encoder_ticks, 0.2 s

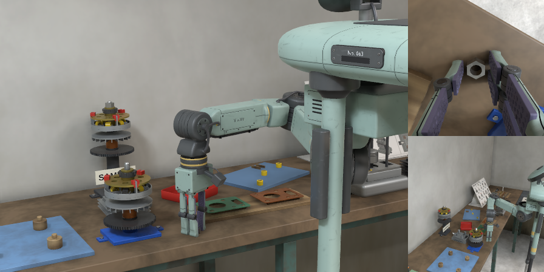R joints 32 96 -81 135 -80 92 -97, 500 199 819, 0 0 -100, -35 94 0, 32. Torso joints 586. Base. Camera -822 1003 1377, 83 -52 -21, -54 -84 -3
2411,3138,1122,3579,1136,3094,941,32,586,0,0,2048

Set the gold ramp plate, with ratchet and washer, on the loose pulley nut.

2410,3148,1145,3574,1159,3104,941,32,586,0,0,2048
